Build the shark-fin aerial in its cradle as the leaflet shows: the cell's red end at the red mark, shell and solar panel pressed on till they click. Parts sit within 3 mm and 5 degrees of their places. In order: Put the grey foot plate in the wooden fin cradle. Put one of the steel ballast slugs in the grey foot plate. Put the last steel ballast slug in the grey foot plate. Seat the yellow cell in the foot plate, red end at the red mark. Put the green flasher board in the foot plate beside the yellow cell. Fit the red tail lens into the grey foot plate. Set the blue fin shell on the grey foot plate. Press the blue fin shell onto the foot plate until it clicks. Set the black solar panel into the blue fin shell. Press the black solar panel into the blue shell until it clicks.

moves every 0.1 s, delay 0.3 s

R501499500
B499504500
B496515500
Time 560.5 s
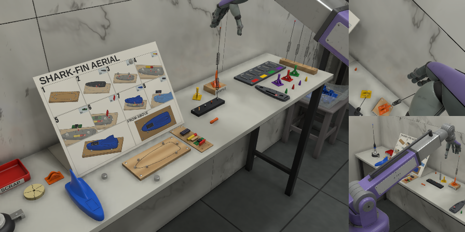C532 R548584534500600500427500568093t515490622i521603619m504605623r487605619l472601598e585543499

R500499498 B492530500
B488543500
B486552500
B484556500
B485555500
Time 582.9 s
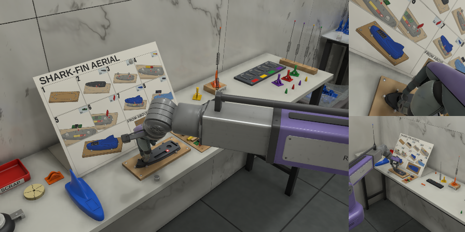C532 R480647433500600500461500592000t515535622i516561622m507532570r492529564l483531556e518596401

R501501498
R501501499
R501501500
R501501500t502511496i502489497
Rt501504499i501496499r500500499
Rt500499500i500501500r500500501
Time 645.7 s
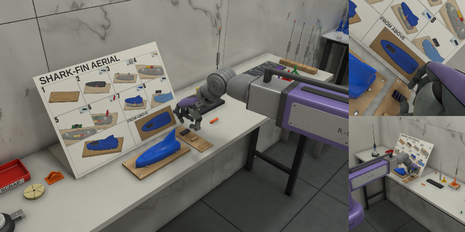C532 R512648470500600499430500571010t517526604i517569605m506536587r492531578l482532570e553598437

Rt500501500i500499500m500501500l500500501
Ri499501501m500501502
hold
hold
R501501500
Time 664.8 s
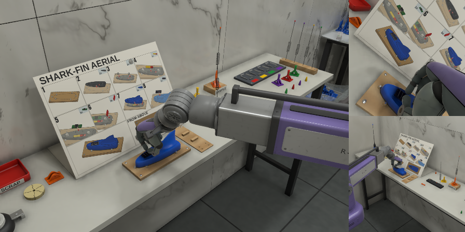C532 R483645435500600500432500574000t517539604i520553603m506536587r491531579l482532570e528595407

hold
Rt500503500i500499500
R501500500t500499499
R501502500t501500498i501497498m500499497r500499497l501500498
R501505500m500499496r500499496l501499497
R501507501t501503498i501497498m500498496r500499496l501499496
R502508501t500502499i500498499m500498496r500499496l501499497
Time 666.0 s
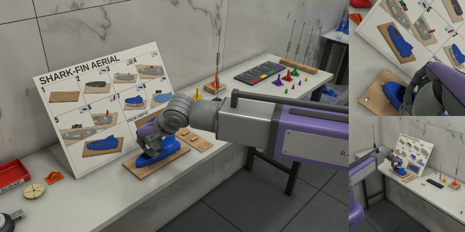C532 R483649435499600500432499574000t517541601i520552601m506534580r491530573l483531564e528598407

R500515501m500499496r500500496l501500498
hold
R500513501t501502502m500500497r500500497l500500499
R500509501
R500503501
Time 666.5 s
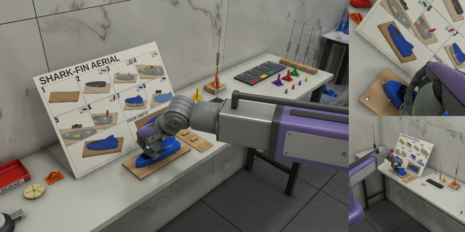C532 R484649435499600500432499574000t517541600i520552599m507532574r492529568l483531560e528599407

R500497501
R501492501r500501498l501500500
R501489500
R501489500t501504499r500501498
Rr500500497
hold
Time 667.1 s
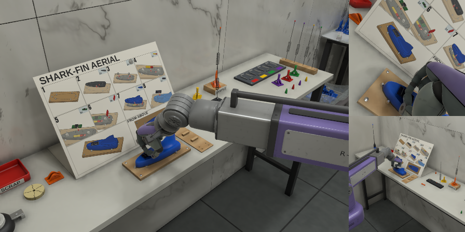C532 R483648435500600500432500574000t518540603i520551602m507533573r492529567l483531559e528596407

hold
R502491500t501500502i500500502m500500501r499500500l500500502
R505482500t500484513i496518516m500502504r499500503
R515473500t499463519i494542518m500501506r499502509l500501507
R527467500t499456515i496548511m499503512r500502507l500501510
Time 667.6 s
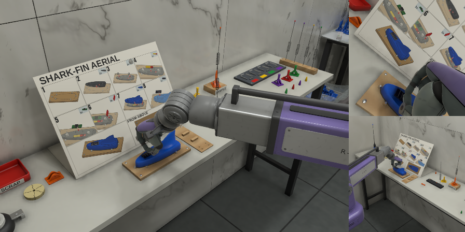C532 R483645435500600500432500574000t518541603i520552602m507533573r492529566l483531558e528594407

R536461499m499503511r500502506
R538459498t499480500r500501503l500501506
R533465498i501505499m500501503r500501502l500501502
R525474499t498496499r500500502l500501502
R513486500l500501502
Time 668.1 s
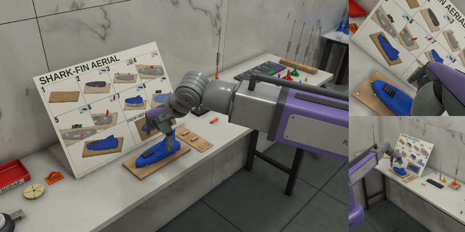C532 R494630434499600500432499574057t517496623i515601619m506536585r492531576l482531568e541580406

hold
R501499501
hold
hold
R501499500
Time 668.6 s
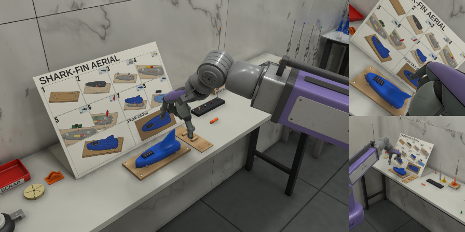C532 R503621434500600500432500574064t515491622i516604618m506536587r492531578l482532570e547575405

hold
hold
hold
hold
hold
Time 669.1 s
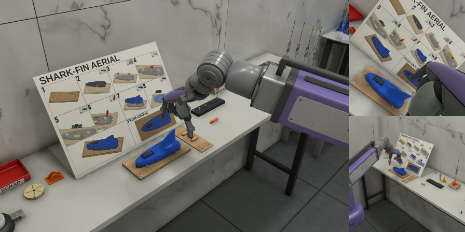C532 R503621434500600500432500574064t515491622i516604618m506536587r492531579l482532570e547575405

hold
hold
hold
hold
hold
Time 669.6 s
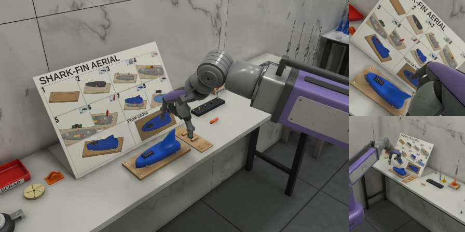C532 R503621434500600500432500574064t515491622i516604618m506536587r492531579l482532570e547575405

done
